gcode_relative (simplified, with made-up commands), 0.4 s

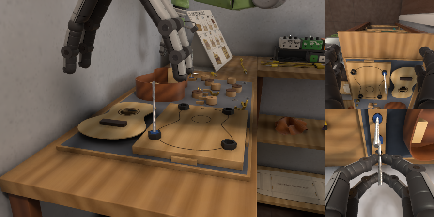R 649 -360 109, 26 1 -97, -1 100 0, 1, tips 18 -8 146, 18 9 146, -18 6 145, -18 -6 145. L 477 394 221, 0 0 -100, 100 1 0, 126, tips 18 74 147, 18 -74 147, -18 -74 147, -18 74 147. Base. Camera 324 726 293, 28 -90 -34, -95 -30 0

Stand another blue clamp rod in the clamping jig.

T1 G91 G1 X-29.7 Y56.8 Z56.7 A-0.1 B0.2 C7.5 S0.5
T1 M100 (thumb) 0.0 -3.0 1.6
T1 M100 (index) 0.0 4.4 2.8
T1 M100 (middle) 0.0 4.0 2.8
T1 M100 (ring) 0.0 -5.7 3.5
T2 G91 G1 X-0.1 Y0.0 Z0.1
